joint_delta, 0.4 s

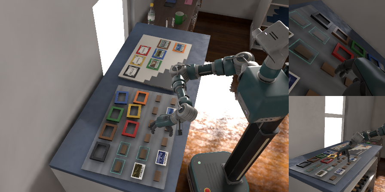R joints 63 22 -77 114 31 -111 97, 491 13 74, -1 -1 -100, 93 -37 -1, 76, tips 15 1 125, 23 92 126, 6 92 125, -10 40 66, -21 39 60. Torso joints 714. Base. Camera 672 680 1144, -8 -65 -75, -99 11 1

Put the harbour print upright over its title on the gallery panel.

R557352436354531527548499t500500500i500501500m500500500r500500500l500500500 B500500500
